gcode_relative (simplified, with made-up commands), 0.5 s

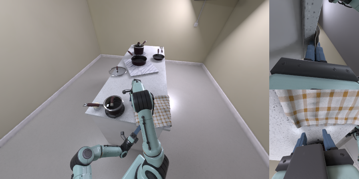R 372 -432 956, 9 16 -98, -87 49 0, 52. L 187 -325 894, -2 -91 42, -23 41 88, 7. Camera 10 -61 1623, 48 -54 -69, -75 -67 0

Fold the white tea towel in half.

T1 G91 G1 X16.9 Y-30.4 Z3.1 A0.0 B0.1 C2.0 S60.3
T2 G91 G1 X0.0 Y0.0 Z0.0 A0.0 B0.0 C0.0 S5.5
